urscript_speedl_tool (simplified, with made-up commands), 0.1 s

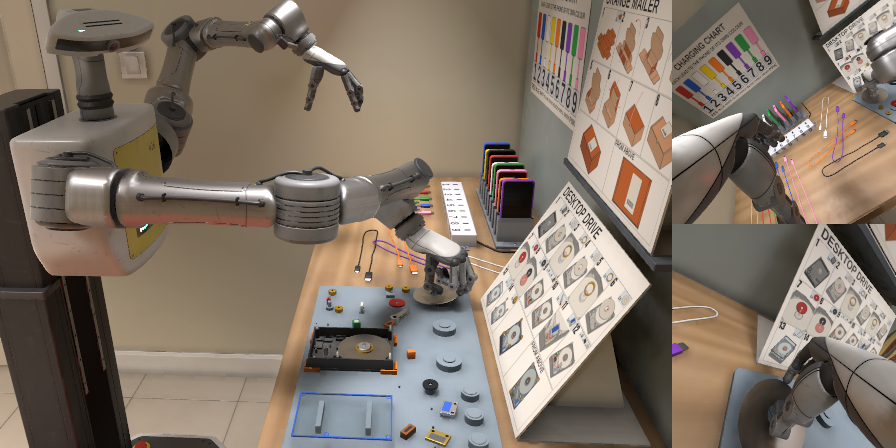R 217 628 1141, 12 99 -7, 85 -14 -51, 15, tips 16 28 123, 18 72 124, 7 47 76, -11 44 67. L -18 327 1559, 0 100 0, -100 0 9, 104, tips 9 10 133, 25 -112 135, 6 -113 135, -11 -113 131. Base. Camera 662, -1 38 92, 100 2 0

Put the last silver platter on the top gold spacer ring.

right: speedl(in_tool([0.008, 0.005, -0.045, 0.00, 0.00, 0.00]), a=5)
right: rq_move(255)
right: set_thumb([0.000, 0.000, 0.000])
right: set_index([0.000, 0.000, 0.000])
right: set_middle([0.000, 0.000, 0.000])
right: set_ring([0.000, 0.000, 0.000])
left: speedl(in_tool([0.000, 0.000, 0.000, 0.00, 0.00, 0.00]), a=5)
left: rq_move(0)
left: set_thumb([0.000, 0.000, 0.000])
left: set_index([0.000, 0.000, 0.000])
left: set_middle([0.000, 0.000, 0.000])
left: set_ring([0.000, 0.000, 0.000])
set_base([0.000, 0.000, 0.00])
